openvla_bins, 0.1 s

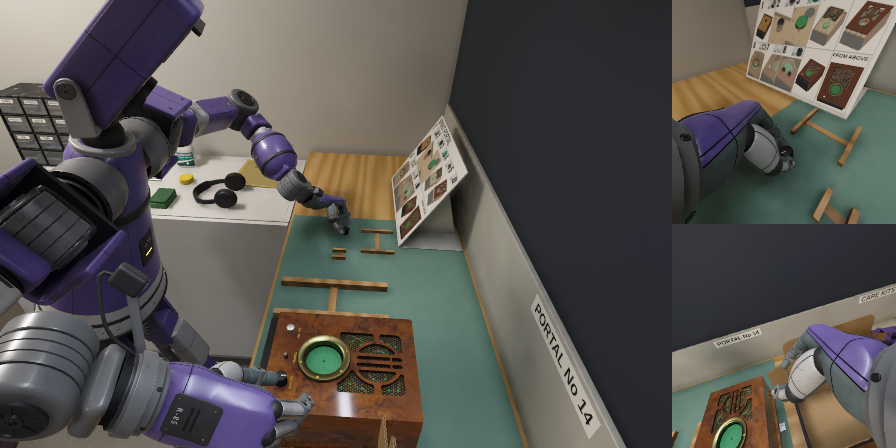R -54 178 415, 38 23 90, 83 34 -44, 17, tips 15 24 125, 15 69 126, 6 44 74, -10 40 66. L 27 13 1196, 39 88 28, -58 47 -67, 7, tips 15 -30 124, 16 -61 126, 6 -44 67, -10 -40 58. Base. Camera 1641, 2 -81 -58

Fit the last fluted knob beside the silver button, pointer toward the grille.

128 128 128 128 128 128 46 128 128 128 128 128 128 128 128 128 128 128 128 126 120 112 128 143 138 0 128 128 128 128 128 128 128 128 127 128 128 128 128 128 128
